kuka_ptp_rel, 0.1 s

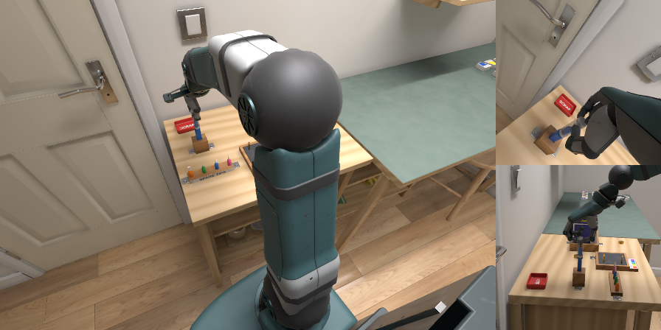R joints 6 11 104 28 0, 610 -46 963, 0 0 -100, 99 -11 0, 7, tips 17 32 107, 18 63 108, 6 43 74. Torso joints 474. Camera 7 132 1424, 56 -35 -75, -53 -85 0

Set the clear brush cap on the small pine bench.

GRIP(6.1)
SET_thumb({thumb_x 0.2, thumb_y -3.0, thumb_z -0.8})
SET_index({index_x -0.9, index_y 2.3, index_z -0.9})
